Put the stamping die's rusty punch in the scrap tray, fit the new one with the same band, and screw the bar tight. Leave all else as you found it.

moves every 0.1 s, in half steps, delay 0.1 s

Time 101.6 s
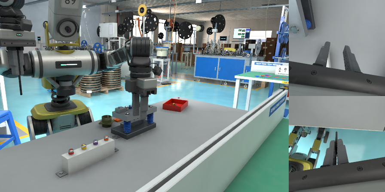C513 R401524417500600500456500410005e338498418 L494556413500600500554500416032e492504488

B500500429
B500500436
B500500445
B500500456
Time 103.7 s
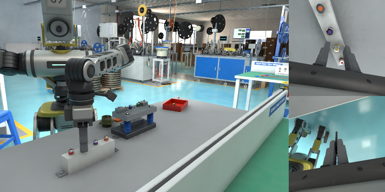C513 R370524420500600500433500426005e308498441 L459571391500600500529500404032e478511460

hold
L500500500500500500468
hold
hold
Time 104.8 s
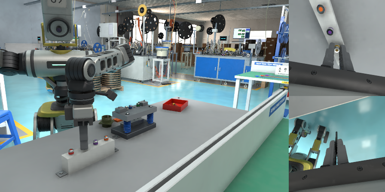C513 R370524420500600500433500426005e308498441 L459570391500600500529500404013e479510460

L499440502
L498436508
L487436525
L475442546
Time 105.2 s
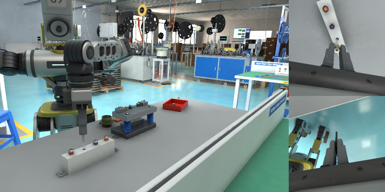C513 R370524420500600500433500426005e308498441 L458558392500600500529500404013e477505461

L461450570
L452458585e543446542
L449462591
L452466585
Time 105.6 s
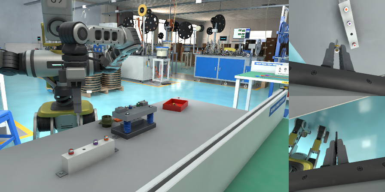C513 R370523420500600500433500426005e308498441 L451547405500600499528499404013e486494469

L463476566
L476484544
L488492521
L494498506
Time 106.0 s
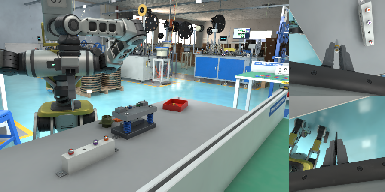C513 R370524420500600500433500426005e308498441 L443541419500600500529500404013e490488474

hold
hold
B500500501
B500500508
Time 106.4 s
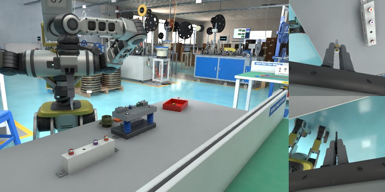C513 R370524420500600500433500426005e308498441 L442541420500600500529500404013e490488475

B500500520
L502500501 B500500534
R503500499 L503500502 B500500547
B500500558
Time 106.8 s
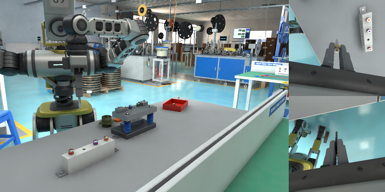C513 R378524418500600500438500422005e313498437 L450541424500600500535500406013e493488480

B500500567
R502500501 B500500573
L502498501 B500500575
B500500574
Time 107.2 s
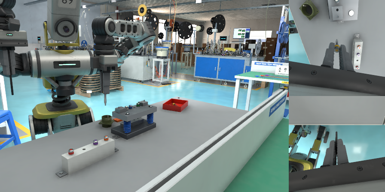C513 R401524417500600500455500411005e332498422 L470541436500600500554500416013e500488499

B500500571
B500500565
B500500556
L498500499 B500500544
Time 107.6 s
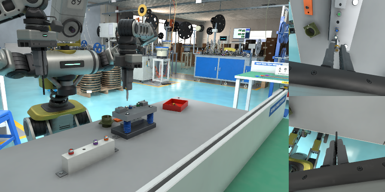C513 R423524419499600500474500403005e355498410 L487541453500600500570500428013e503488521

R498500499 B500500531
B500500517
L499500497
R498500499
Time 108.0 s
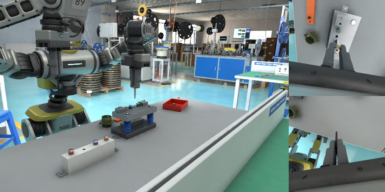C513 R431524422500600500482500402005e367498406 L492541460500600500575500434013e503488531

hold
hold
hold
L500506500
L498512499
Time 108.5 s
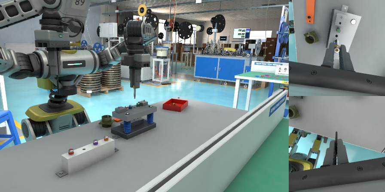C513 R431524421500600500482500402005e367498406 L492541459500600500575500434013e503488531

L498522499
L498528499
L500530500
L500530500
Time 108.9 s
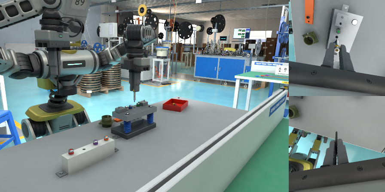C513 R431524421500600500482500402005e367498406 L492545459500600500575500434013e504489530

L500532500
L500532500
L500534500
L500538500
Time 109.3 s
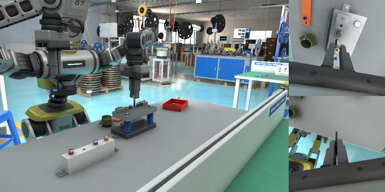C513 R431524421500600500482500402005e367498406 L492552459500600500575500434013e505492530

L500536500
L500530500
L500520500
L500512500
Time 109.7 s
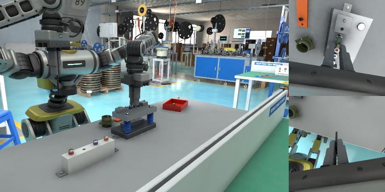C513 R431524421500600500482500402005e367498406 L492559459500600500575500434013e507495529

hold
hold
L500502500500500500519
hold
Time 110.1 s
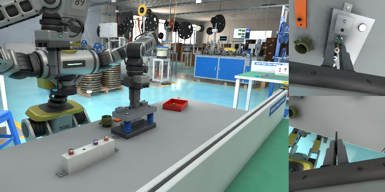C513 R431524421500600500482500402005e367498406 L492560459500600500575500434013e507496529

hold
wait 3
L500488500
L498476503
L495468516
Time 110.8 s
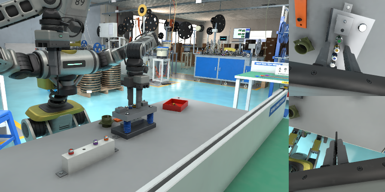C513 R431524421500600500482500402005e367498406 L492560459500600500575500434032e507496529

L491468534500500500520
L484478563e510476554
L477496586e516480572
L476518595e519494578
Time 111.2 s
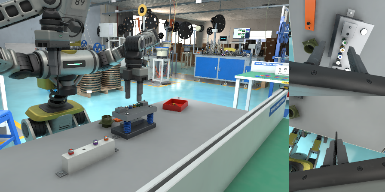C513 R431524421500600500482500402005e367498406 L490554467500600500575500434052e508492536

L477534593
L480554581
L481564568
L488556548
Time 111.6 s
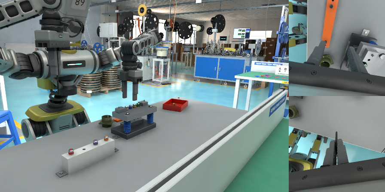C513 R431524421500600500482500402005e367498406 L485560486500600499575499434052e512493552

L492536530
L496518514
hold
hold
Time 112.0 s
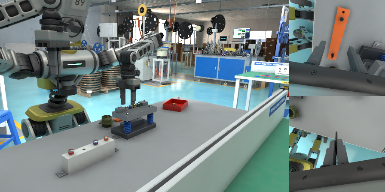C513 R431524421500600500482500402005e367498406 L483569493500600500575500434052e514496556

L500500500
L500502500
L500510500
L500520500
L500534500
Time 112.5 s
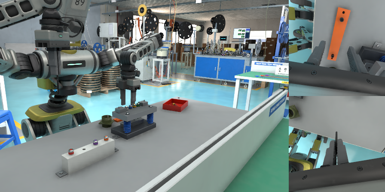C513 R431524421500600500482500402005e367498406 L483570493500600500575500434052e514497556

L500546500e504514486
L500548500
L500542500
L500530500
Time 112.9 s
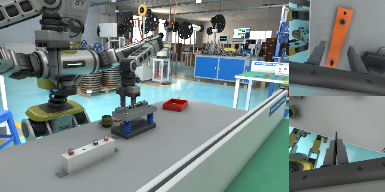C513 R431524421500600500482500402005e367498406 L483579493500600500575500434052e515500553

L500518500
hold
hold
hold
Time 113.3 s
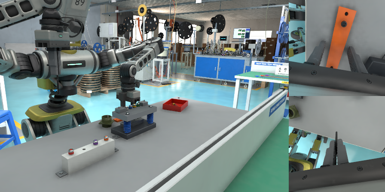C513 R431524421500600500482500402005e367498406 L483583493500600500575500434052e516502552

L500500500500500500460
L500500500500500500460
L500500500500500500460
L500500500500500500490
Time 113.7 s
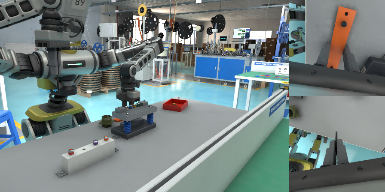C513 R431524421500600500482500402005e367498406 L483583493500600500575500434030e516502552

L500500500500500500490
L500500500500500500490
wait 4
L500490500
L501476498
L501454494
L501434487
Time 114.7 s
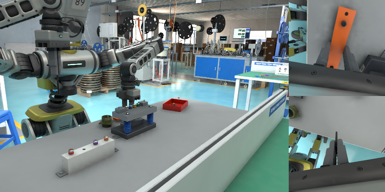C513 R431524421500600500482500402005e367498406 L483580493500600500575500434030e515501553

L504418477
L506410466e483458490
L508410458e481458482
L509418450e481466470
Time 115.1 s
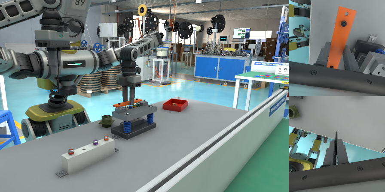C513 R431523421500600500482500402005e367498406 L484563488500600500575500434030e513494553

L513440435e482480452
L514464422e482490436
L515486416e482502429
L516500419e481508431
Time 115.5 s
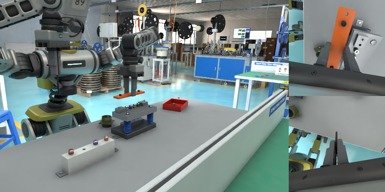C513 R431524421500600500482500402005e367498406 L487552473500600500575500434030e509489543

L513506431
L512506444
L509506461
L505504475
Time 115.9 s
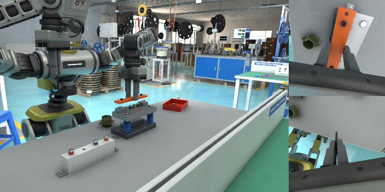C513 R431524421500600500482500402005e367498406 L489553459500600500575500434030e505492530

hold
hold
hold
hold
L500498500
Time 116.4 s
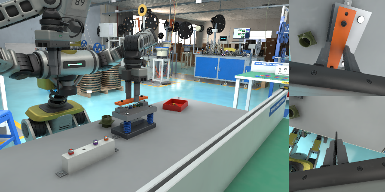C513 R431524421500600500482500402005e367498406 L490554457500600500575500434030e504493528

L500500500
L500504500
L500508500
L500510500
L500510500
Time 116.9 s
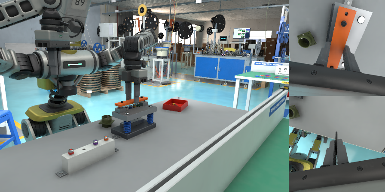C513 R431524421500600500482500402005e367498406 L490555457500600500575500434030e505493528

L500510500
L500510500
L500510500
hold
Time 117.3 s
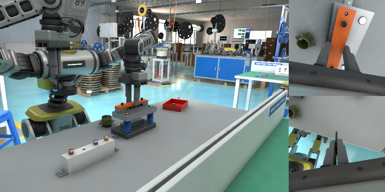C513 R431524421500600500482500402005e367498406 L490557457500600500575500434030e505494527

hold
L500498500
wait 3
L500500500500500500520
hold
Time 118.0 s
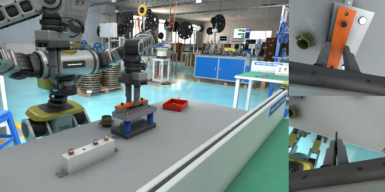C513 R431524421500600500482500402005e367498406 L490557457500600500575500434032e505494527

hold
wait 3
R500500500500498500500 L500490500
R500500500500496500500 L501478503
R500500500500492500500 L507460516
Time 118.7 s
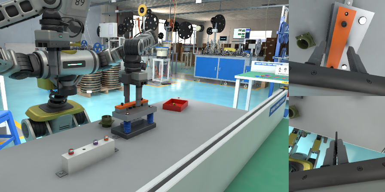C513 R431524421500600500482500402005e367498406 L490557457500600500575500434050e505494527

R500500500500488500500 L517450538500502500480
R500500500500486500500 L530452567
R502500501500486500500 L542462590
R512502507500486500500 L548468603
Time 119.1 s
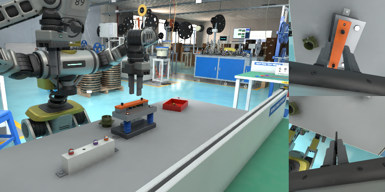C513 R431524421500600500489500401005e367498406 L492548463500600500574500433030e507490536

R530504516500486500500 L550470608e517496610
R557508529500486500500 L552470609
R581512543500486500500 L552470609
R598514551500486500500e594482518 L552472609
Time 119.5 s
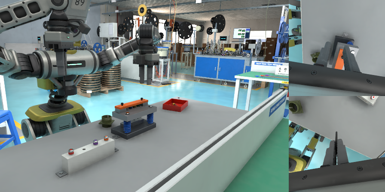C513 R437525425500600500501500400005e373497406 L504541487500600499574499433030e511490559

R603514554498486499500e596482526 L550472608
R603514554498486499500e598486535 L549470606
R601516553501486498500 L546472599
R599516552501486498500 L538480578
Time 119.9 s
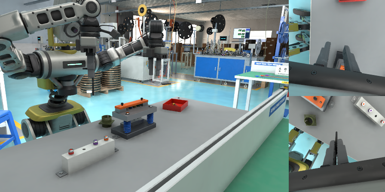C513 R458528436499600499511500401005e394494412 L514534510500600499574500433030e510495581

R593514548501488498500 L525486552
R572510536498492499500 L514492524
R547506523498494499500
R522504510 L500500500
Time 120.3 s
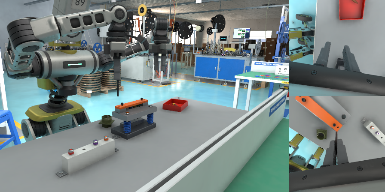C513 R476530445499600500519500402005e412494421 L520531522500600499574500433030e508500590

hold
R500500500
hold
R500502500
R498514499
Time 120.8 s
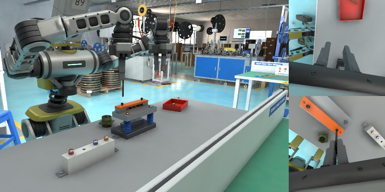C513 R480531447500600499521499402005e415495423 L520531522500600500574500433030e508500590

R497528498
R497528498
R498518499
R498508499
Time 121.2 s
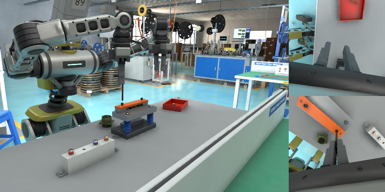C513 R480535447500600499521499402005e414497422 L520531522500600500574500433030e508500590

hold
hold
hold
R500506500
R502510501
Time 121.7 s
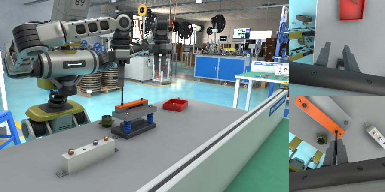C513 R480537447500600499521499402005e414497421 L520531522500600500574500433030e508500590

R500508500
hold
hold
hold
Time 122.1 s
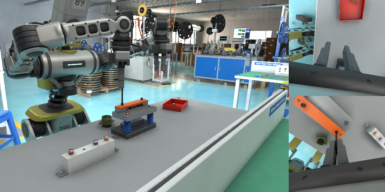C513 R480538447500600499521499402005e414498421 L520531522500600500574500433030e508500590

R501500503500546500500e496488502
R501500503500592500500
R500500504500612500500
R502500504501614498500
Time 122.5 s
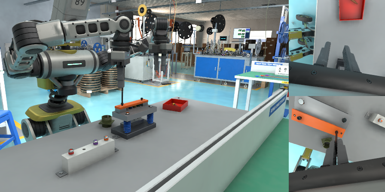C513 R480538447500600499489499401005e414496421 L520531522500600500574500433030e508499590

R502500504500616500500e495480509
R503500502500616500500
R503500502500614500500
R503500502500614500500
